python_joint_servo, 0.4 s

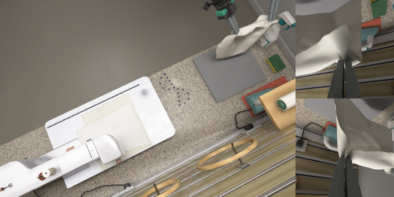R joints -23 -24 124 5 -52 -6, 293 -57 1073, 66 35 -67, -47 88 0, 2. L joints -4 -25 123 15 -52 -20, 306 132 1061, 69 -25 -68, 33 94 0, 2. Torso joints 522. Base. Camera 573 -633 1944, -19 9 -98, 44 90 0
right.servo_j([-0.404, -0.419, 2.166, 0.082, -0.911, -0.109])
right.gripper.move(0.002)
left.servo_j([-0.064, -0.442, 2.143, 0.256, -0.916, -0.349])
left.gripper.move(0.002)
torso.move(0.522)
base.move(0.000, 0.000, 0.000)

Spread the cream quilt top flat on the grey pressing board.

right.servo_j([-0.402, -0.419, 2.167, 0.084, -0.912, -0.111])
left.servo_j([-0.065, -0.442, 2.143, 0.255, -0.915, -0.348])
left.gripper.move(0.004)
base.move(0.000, -0.001, 0.000)
